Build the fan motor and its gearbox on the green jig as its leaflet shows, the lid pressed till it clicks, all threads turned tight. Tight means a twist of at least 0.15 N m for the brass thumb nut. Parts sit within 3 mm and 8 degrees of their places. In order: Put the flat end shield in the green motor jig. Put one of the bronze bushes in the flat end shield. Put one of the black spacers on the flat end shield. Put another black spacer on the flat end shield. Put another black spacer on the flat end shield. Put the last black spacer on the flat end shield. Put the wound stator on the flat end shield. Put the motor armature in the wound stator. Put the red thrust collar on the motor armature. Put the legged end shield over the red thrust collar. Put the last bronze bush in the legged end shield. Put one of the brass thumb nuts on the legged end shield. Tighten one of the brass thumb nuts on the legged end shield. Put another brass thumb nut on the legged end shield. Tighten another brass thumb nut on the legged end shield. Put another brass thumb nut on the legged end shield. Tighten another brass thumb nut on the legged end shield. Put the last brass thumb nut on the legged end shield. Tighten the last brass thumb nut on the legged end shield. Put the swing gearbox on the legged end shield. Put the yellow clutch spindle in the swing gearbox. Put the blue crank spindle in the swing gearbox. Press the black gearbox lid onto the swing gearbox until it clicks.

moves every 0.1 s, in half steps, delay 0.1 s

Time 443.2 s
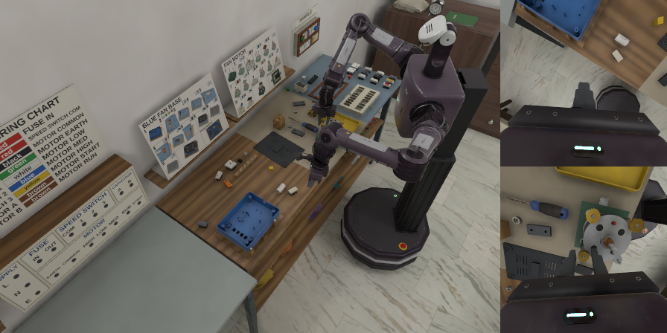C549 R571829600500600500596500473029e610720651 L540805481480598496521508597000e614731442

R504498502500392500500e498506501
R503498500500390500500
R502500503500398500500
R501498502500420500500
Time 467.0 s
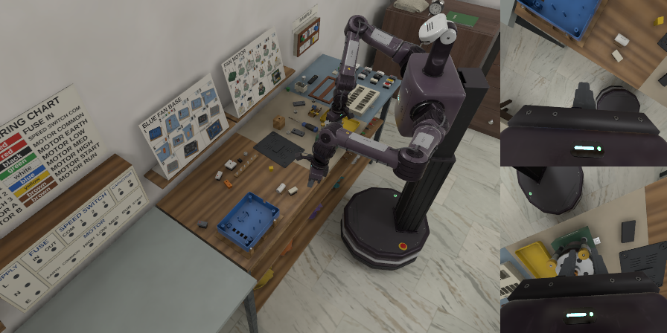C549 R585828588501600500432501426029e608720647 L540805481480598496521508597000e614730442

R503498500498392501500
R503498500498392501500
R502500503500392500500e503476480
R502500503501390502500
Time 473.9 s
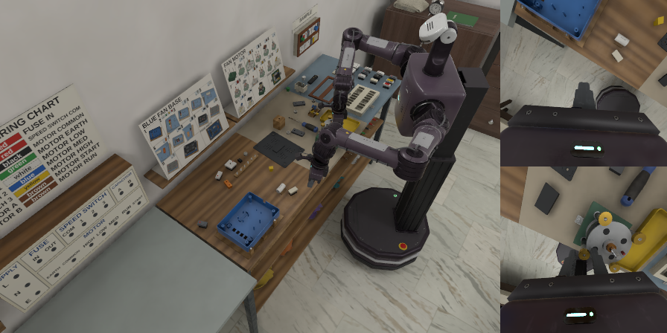C549 R585828588500600500503500600029e607736654 L540805481480598496521508597000e614730442

R501496502500394500500
R503498500500392500500e498474484
R503500500500390500500
R502498503500390500500
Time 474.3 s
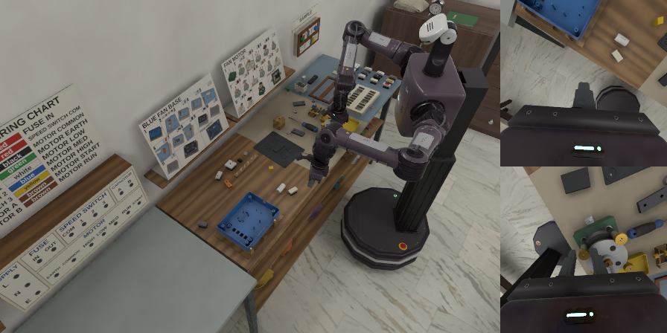C549 R585828588500600500431500572029e607728651 L540805481480598496521508597000e614730442

R502498503500390500500
R503498500500390500500
R503498500500390500500
R502500503498392501500
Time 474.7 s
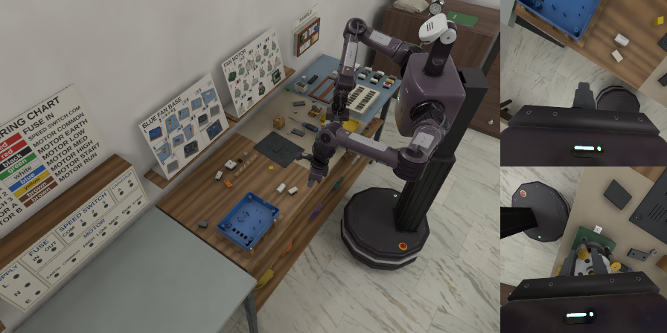C549 R585828588501600500400501497029e607724650 L540805481480598496521508597000e614730442

R501500502498390501500e502478489
R502498503500390500500
R503498500500390500500
R503498500498390501500e503474480
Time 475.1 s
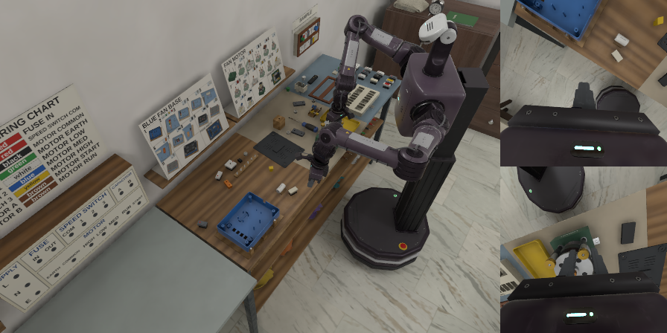C549 R585828588501600500435501424029e608720647 L540805481480598496521508597000e614730442

R501498502498392501500
R501498502498390501500
R504500502500390500500
R504500502501392502500
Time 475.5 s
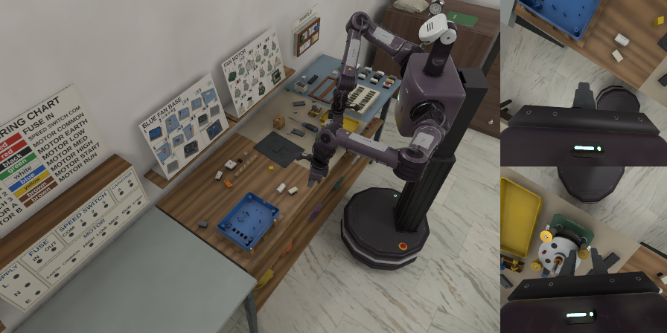C549 R585828588500600500503500400029e608715645 L540805481480598496521508597000e614730442

R501498502498390501500e501494494
R501498502498390501500
R502498503500392500500e499498496
R504498502500390500500e497508502
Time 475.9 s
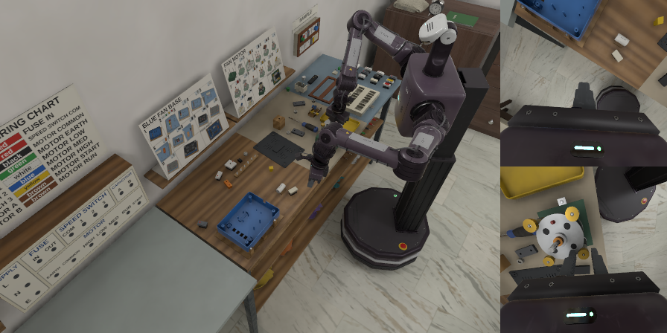C549 R585828588500600500575500434029e609712642 L540805481480598496521508597000e614730442

R503500500500390500500
R501500502498390501500e497504500
R501498502500390500500
R502500503500392500500e497504500
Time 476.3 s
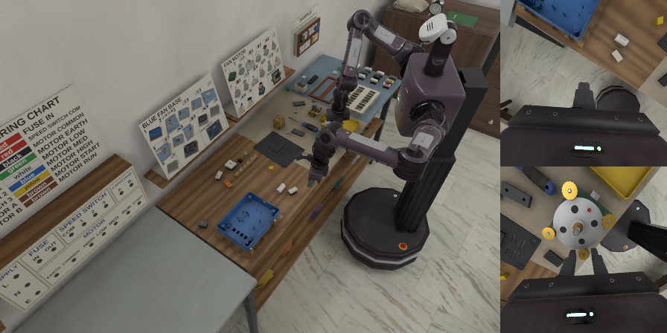C549 R585828588500600500599500512029e609712643 L540805481480598496521508597000e614730442

R503500500498390501500
R503500500498390501500
R501498502501390502500
R503498500500398500500e510460456
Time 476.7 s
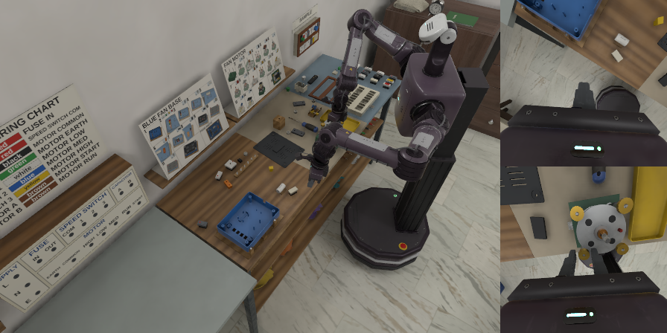C549 R585828588500600500549500587029e609709640 L540805481480598496521508597000e614730442

R504498502500436500500e512462457
hold
hold
hold
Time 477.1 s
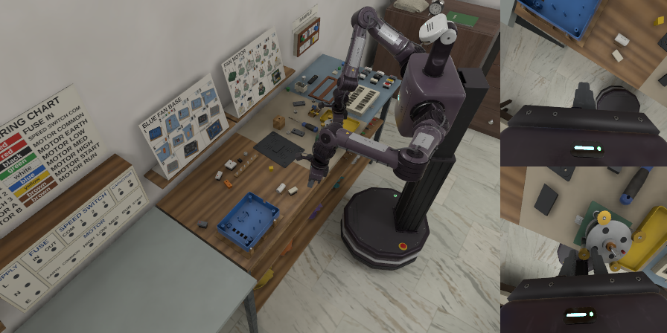C549 R585828588500600500512500599029e611704635 L540805481480598496521508597000e614730442

hold
hold
R502498499500500500471
hold
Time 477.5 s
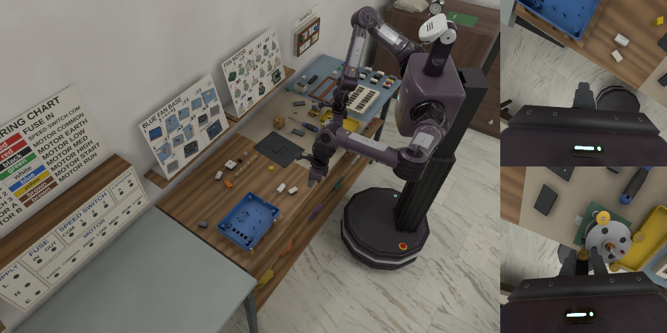C549 R585828588500600500513500599029e611704635 L540805481480598496521508597000e614730442

hold
hold
hold
hold
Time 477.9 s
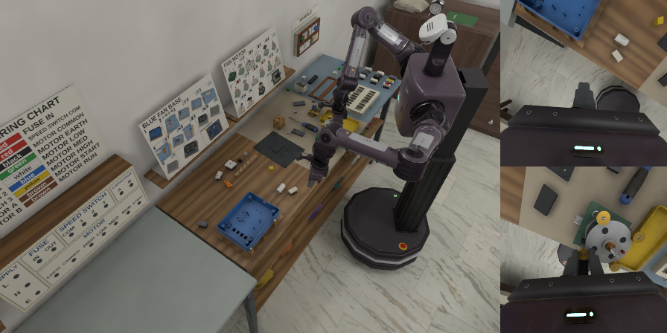C549 R585828588500600500513500599019e611704635 L540805481480598496521508597000e614730442

R503500500500524500500
R503500500500568500500
R503500500500600500500
R503500500500610500500e486544539
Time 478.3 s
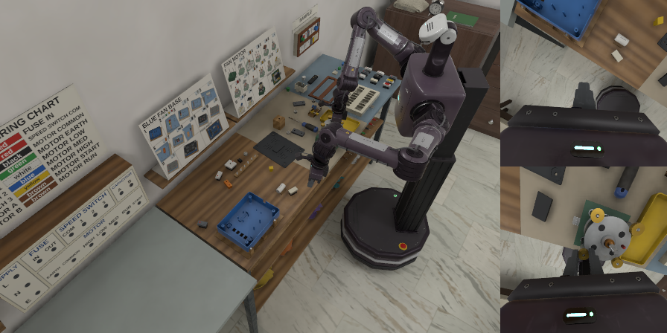C549 R585828588500600500545500590019e610707638 L540805481480598496521508597000e614730442

R503500500498610501500
R503500500498610501500
R503500500500610500500
R503500500500608500500
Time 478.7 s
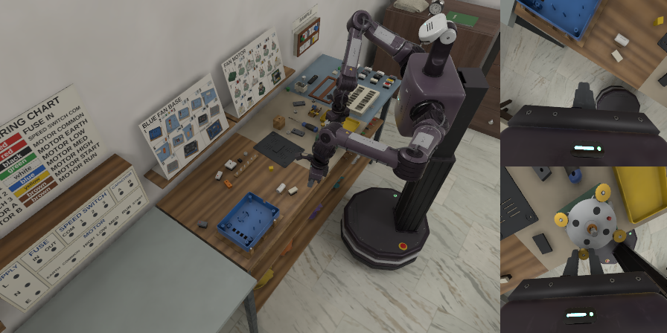C549 R585828588500600500596500527019e608715644 L540805481480598496521508597000e614730442

R501500502498610501500
R501500502498610501500
R501500502500608500500e495524511
R501500502500608500500
